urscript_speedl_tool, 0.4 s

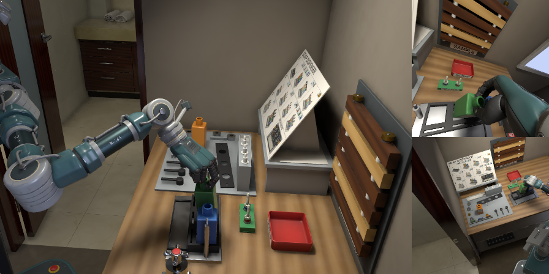R 8 576 825, 11 99 11, 86 -4 -52, 17, tips 15 32 124, 23 64 125, 6 63 125, -10 43 56, -22 42 51. Base. Camera 750, 1 47 88, 100 -2 0

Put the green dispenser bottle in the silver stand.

speedl(in_tool([-0.005, -0.003, 0.026, -0.03, -0.01, -0.31]), a=5)
rq_move(250)
set_thumb([0.000, 0.000, 0.000])
set_index([0.000, 0.000, 0.000])
set_middle([0.000, 0.000, 0.000])
set_ring([0.000, 0.000, 0.000])
set_little([0.000, 0.000, 0.000])
set_base([0.000, 0.000, 0.000])
